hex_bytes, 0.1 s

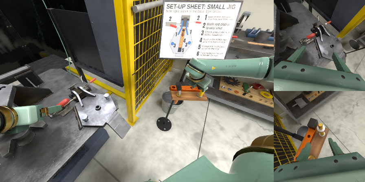R 361 420 445, 50 82 29, 52 -1 -85, 60. L -345 323 218, -9 71 70, 99 0 12, 90. Base. Head -24 46. Camera 559, 0 72 70, 100 0 0

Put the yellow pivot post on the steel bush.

84480682D7CA81B86E74A8008008008008008002E3800800800800800
